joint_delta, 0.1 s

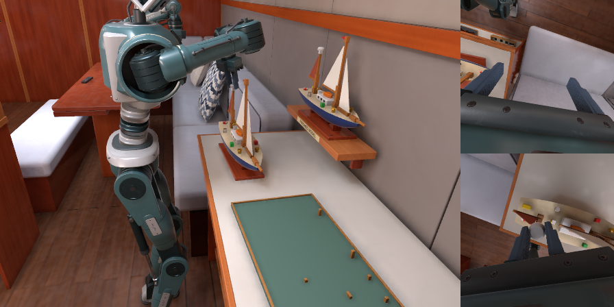R joints 105 -11 -95 87 91 -78 -112, 379 172 286, 23 12 -97, 50 -87 1, 26. L joints 89 123 -60 130 -69 111 -168, 174 458 360, 1 -1 -100, 0 100 -1, 110. Torso joints 484. Base. Camera 49 -1125 629, 22 87 -44, 97 -23 2

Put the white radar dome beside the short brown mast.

R498504500503499502500474 B500500500
